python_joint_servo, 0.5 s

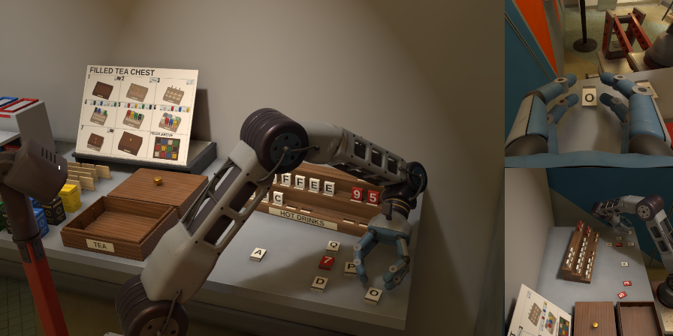R joints 45 37 86 -33 107 -121, 539 -412 827, -86 12 -50, 14 99 -1, 34, tips 18 -25 147, 18 25 147, -18 25 146, -18 -25 147. Torso joints 135. Base. Camera -333 -499 1510, 83 34 -44, 35 -94 -6
arm.servo_j([0.785, 0.653, 1.505, -0.582, 1.876, -2.119])
arm.gripper.move(0.034)
arm.move_thumb(0.018, -0.025, 0.147)
arm.move_index(0.018, 0.025, 0.147)
arm.move_middle(-0.018, 0.025, 0.146)
arm.move_ring(-0.018, -0.025, 0.147)
torso.move(0.135)
base.move(0.000, 0.000, 0.000)

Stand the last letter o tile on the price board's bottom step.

arm.servo_j([0.785, 0.671, 1.521, -0.577, 1.846, -2.099])
arm.gripper.move(0.035)
